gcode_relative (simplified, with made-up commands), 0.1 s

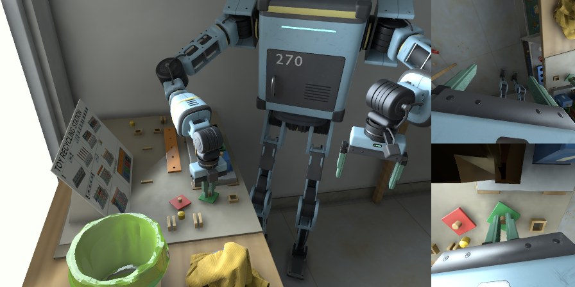R 472 -210 33, 0 1 -100, -70 72 1, 12. L 535 227 268, 0 0 -100, 0 -100 0, 110. Base. Camera 1264 110 771, -79 -30 -54, -35 94 1

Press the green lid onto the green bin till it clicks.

T1 G91 G1 X-1.4 Y-0.1 Z8.5 A-0.1 B0.0 C0.2 S0.3
